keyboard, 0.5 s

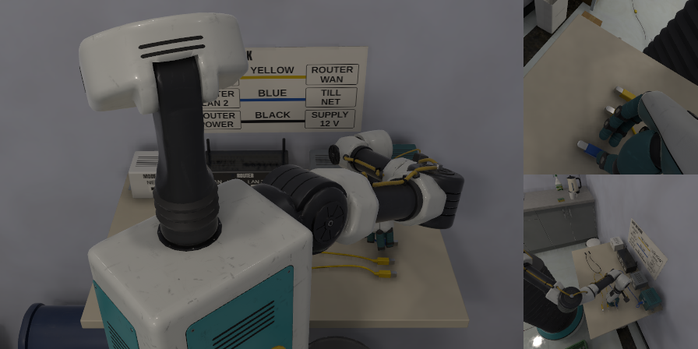R 262 964 1072, 16 96 23, -8 24 -97, 12, tips 15 33 125, 23 60 125, 6 60 125, -10 40 66, -21 39 59. Base. Camera 994, -1 59 81, 100 2 0

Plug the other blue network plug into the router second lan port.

> d1 f12 w4 x1
